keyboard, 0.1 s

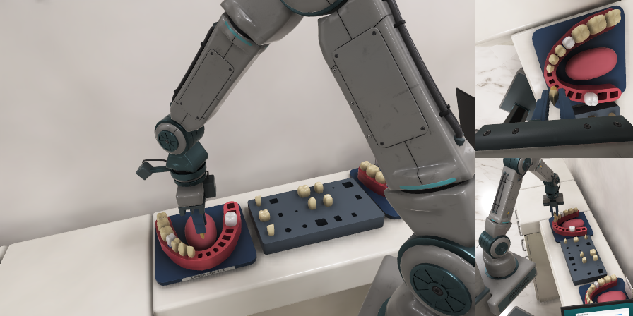R -135 495 563, 0 100 1, -3 -1 100, 15. Base. Camera 627, -6 52 85, 99 11 0

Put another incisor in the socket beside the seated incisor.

> a1 s1 x15
